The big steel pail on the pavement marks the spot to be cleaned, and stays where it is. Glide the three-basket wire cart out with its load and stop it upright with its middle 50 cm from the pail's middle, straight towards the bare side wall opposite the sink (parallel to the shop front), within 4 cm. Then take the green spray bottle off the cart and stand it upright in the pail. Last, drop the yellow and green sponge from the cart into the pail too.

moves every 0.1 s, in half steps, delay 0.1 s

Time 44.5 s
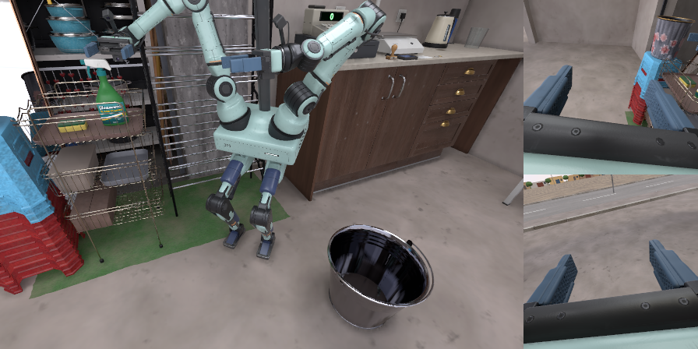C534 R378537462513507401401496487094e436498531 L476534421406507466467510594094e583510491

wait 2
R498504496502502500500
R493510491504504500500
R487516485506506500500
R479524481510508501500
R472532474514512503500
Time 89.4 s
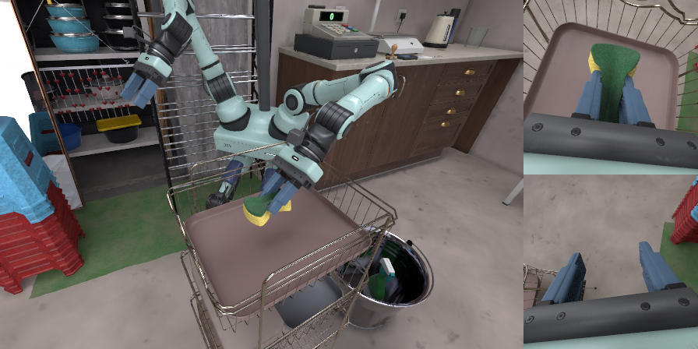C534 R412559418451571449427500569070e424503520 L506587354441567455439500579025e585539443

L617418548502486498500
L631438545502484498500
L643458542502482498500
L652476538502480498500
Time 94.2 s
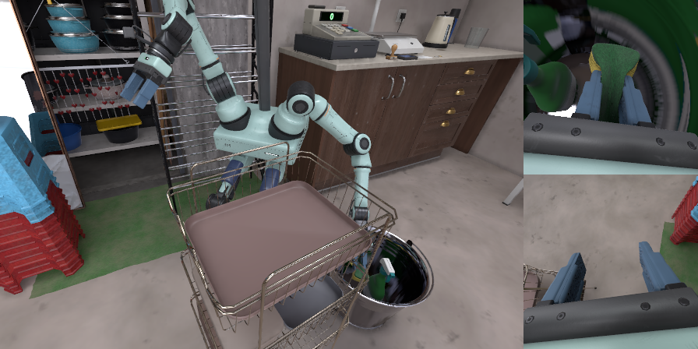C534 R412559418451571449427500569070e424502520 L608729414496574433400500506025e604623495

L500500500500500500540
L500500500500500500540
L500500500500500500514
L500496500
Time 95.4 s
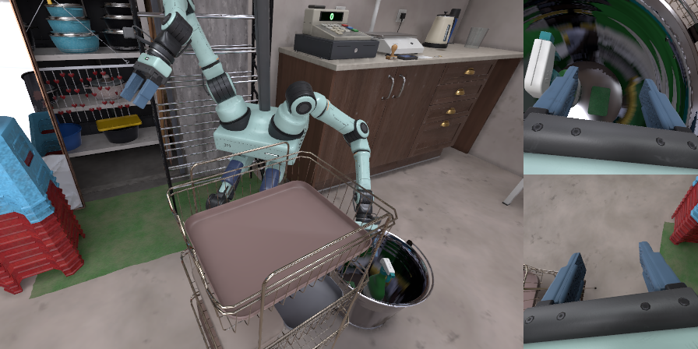C534 R412559418451571449427500569070e424503520 L609703418496573432400500506080e607614517

L499362518496500502500e514422561
L501380514496502500500e528400534
L501396514496500500500e542372497
L501412510e548356473
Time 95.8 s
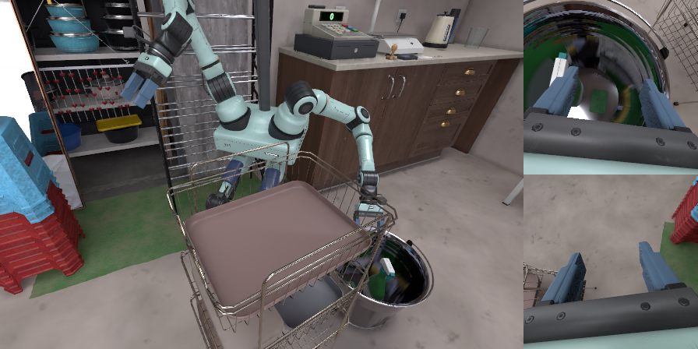C534 R412559418451571449427500569070e424503520 L609683420497572430400501506080e611600524

L497428510498500502500e539370465
L494452506498502504500e524408472
L496474504
hold
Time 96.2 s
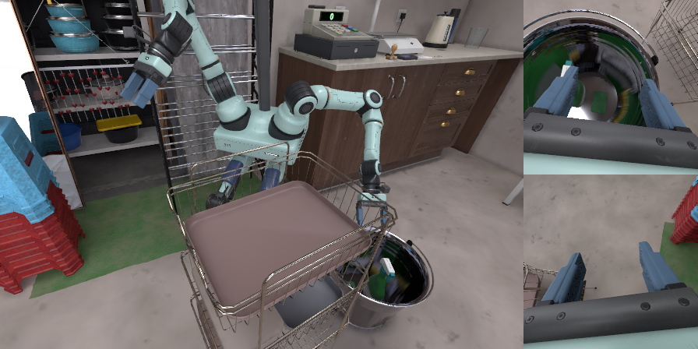C534 R412559418451571449427500569070e424502520 L609674422496571429400500506080e615584520

hold
hold
hold
hold
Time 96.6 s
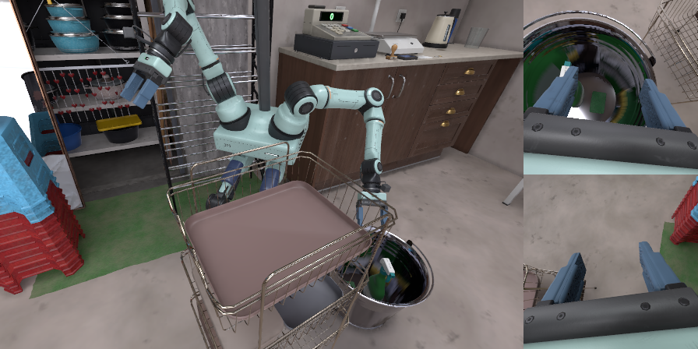C534 R412559418451571449427500569070e424503520 L609674422495570429400500506080e616583520

hold
hold
hold
hold
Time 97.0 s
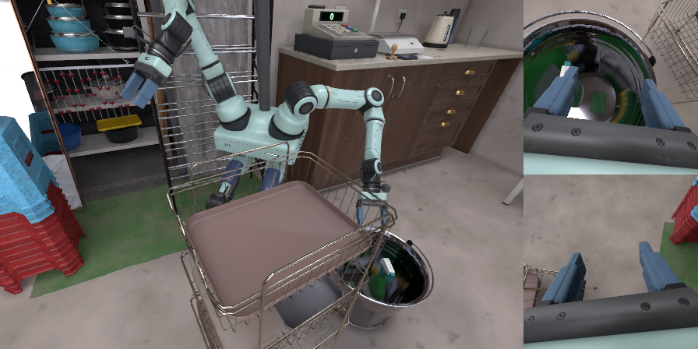C534 R412559418451571449427500569070e424503520 L609674422495570429400500506080e616583520

hold
hold
hold
hold
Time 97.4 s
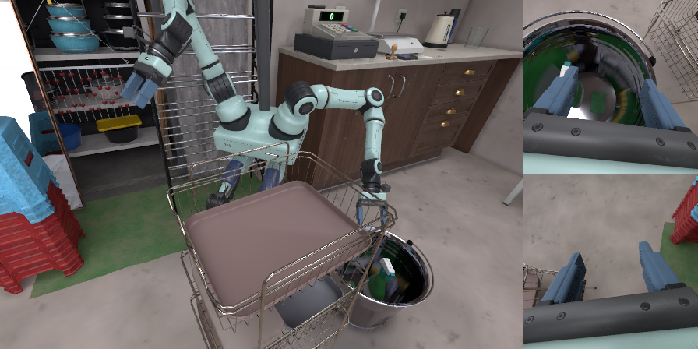C534 R412559418451571449427500569070e424503520 L609674422495570429400500506080e616583520

done
